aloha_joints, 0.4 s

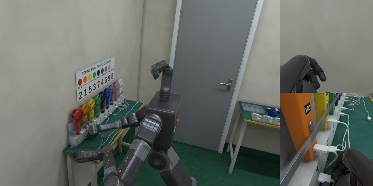R joints 43 -1 -49 52 -18 -87 147, 607 -132 22, 59 -1 -81, -6 -100 -3, 2, tips 17 34 106, 18 59 107, 6 43 67, -10 40 60, -21 40 54. L joints 14 60 -51 129 -26 -67 132, 439 247 160, 67 -33 -66, -67 -66 -34, 12, tips 17 -28 107, 17 -66 108, 7 -43 74, -10 -41 66, -21 -39 59. Torso joints 353. Base. Camera -191 1113 1023, 27 -88 -38, -95 -32 7
[0.240, 1.046, -0.890, 2.258, -0.455, -1.161, 2.297, 0.13, 0.017, -0.028, 0.107, 0.017, -0.066, 0.108, 0.007, -0.043, 0.074, -0.010, -0.041, 0.066, -0.021, -0.039, 0.059, 0.751, -0.023, -0.855, 0.900, -0.319, -1.527, 2.574, 0.02, 0.017, 0.034, 0.106, 0.018, 0.059, 0.107, 0.006, 0.043, 0.067, -0.010, 0.040, 0.060, -0.021, 0.040, 0.054, 0.353, 0.000, 0.000, 0.000]

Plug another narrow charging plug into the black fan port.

[0.242, 1.045, -0.889, 2.257, -0.453, -1.160, 2.297, 0.12, 0.017, -0.028, 0.107, 0.017, -0.066, 0.108, 0.007, -0.043, 0.074, -0.010, -0.041, 0.065, -0.022, -0.039, 0.059, 0.787, -0.024, -0.880, 0.861, -0.263, -1.516, 2.609, 0.00, 0.020, 0.053, 0.095, 0.022, 0.040, 0.096, 0.006, 0.043, 0.064, -0.010, 0.040, 0.058, -0.021, 0.041, 0.052, 0.353, 0.000, 0.000, 0.000]
